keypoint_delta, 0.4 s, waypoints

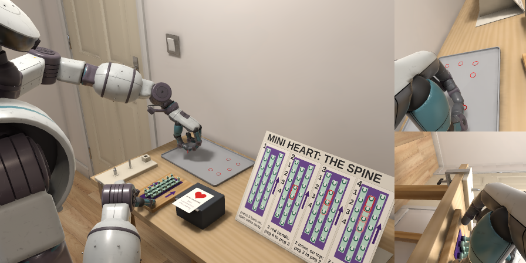R -227 803 1148, 52 62 59, -71 -7 70, 43, tips 13 15 151, 21 103 153, 8 55 93. L -68 778 1431, 1 99 -11, -95 4 30, 0, tips 24 -48 134, 28 -63 135, 8 -54 84. Camera 832, -2 44 90, 100 5 0

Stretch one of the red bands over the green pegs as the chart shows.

R502513503487503505508507484t511504501i505494500m500500500 L468492415497500507503499499t501497499i500503499m500500500
